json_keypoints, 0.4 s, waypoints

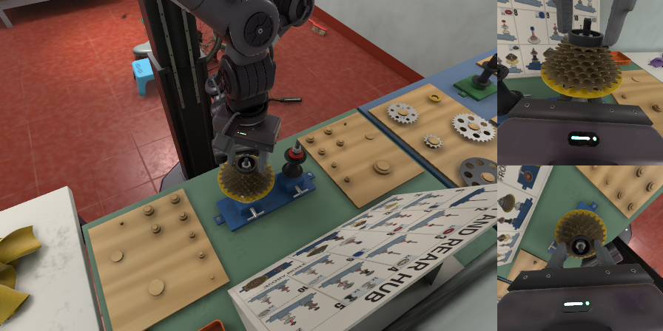R 426 -40 187, 0 0 -100, -74 -67 0, 54. L 423 -39 99, 95 -25 -21, -26 -97 0, 24. Base. Camera 746 -216 653, -53 30 -80, 49 87 0
{"right": {"points": [426.3, -39.3, 306.5, 454.1, -14.7, 186.5, 398.9, -64.6, 186.6]}, "left": {"points": [309.5, -9.1, 123.6, 417.3, -60.4, 98.8, 428.5, -18.3, 98.7]}, "base": [0.0, 0.0, 0.000]}

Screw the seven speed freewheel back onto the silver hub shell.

{"right": {"points": [425.2, -39.3, 306.5, 437.4, -27.6, 186.5, 412.8, -51.7, 186.6]}, "left": {"points": [309.6, -9.3, 123.5, 420.4, -49.4, 98.8, 425.6, -29.9, 98.8]}, "base": [-0.2, 0.2, 0.000]}
